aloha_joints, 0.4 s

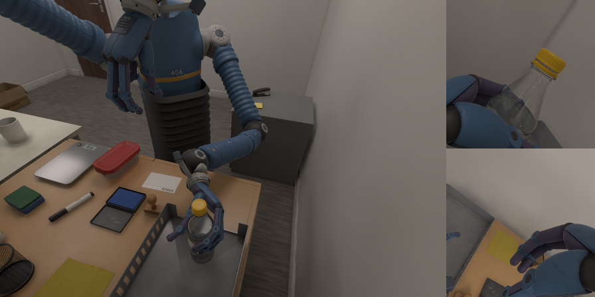R joints 148 39 -121 104 97 -97 109, 699 -240 402, -7 7 -100, 55 -83 -10, 54, tips 15 7 144, 24 76 142, 6 76 143, -9 32 70. L joints 59 4 -57 89 -20 -58 140, 895 -245 144, 63 -75 -19, -77 -64 -5, 51, tips 14 2 144, 23 -69 142, 5 -59 143, -11 -68 139. Torso joints 237. Camera 1141 -300 609, -68 38 -63, 47 88 2
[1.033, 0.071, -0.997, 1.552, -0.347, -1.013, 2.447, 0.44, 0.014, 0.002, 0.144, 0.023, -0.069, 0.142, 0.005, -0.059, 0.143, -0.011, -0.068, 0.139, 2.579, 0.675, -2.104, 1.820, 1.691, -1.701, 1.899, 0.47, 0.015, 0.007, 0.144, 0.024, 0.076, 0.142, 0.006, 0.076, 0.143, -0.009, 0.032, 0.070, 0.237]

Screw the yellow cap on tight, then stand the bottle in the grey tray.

[1.017, 0.074, -1.005, 1.539, -0.368, -0.995, 2.462, 0.31, 0.016, -0.013, 0.146, 0.021, -0.058, 0.140, 0.005, -0.054, 0.141, -0.011, -0.064, 0.138, 2.580, 0.675, -2.104, 1.820, 1.691, -1.702, 1.898, 0.47, 0.015, 0.006, 0.143, 0.024, 0.076, 0.142, 0.006, 0.076, 0.143, -0.009, 0.032, 0.070, 0.236]
